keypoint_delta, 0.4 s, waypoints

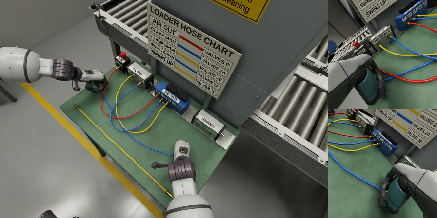R 116 887 261, 0 100 0, 30 0 95, 0, tips 25 47 133, 29 63 135, 9 54 83. L -308 888 635, 0 100 0, -75 0 -66, 0, tips 24 -48 132, 28 -63 134, 8 -54 82. Base. Camera 1746, 5 86 51, 100 -6 0

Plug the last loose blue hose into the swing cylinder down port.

R499493499t501515492i502487492m500501496 L497491497501500500501500500t503483492i503514492m500499496 B500500500
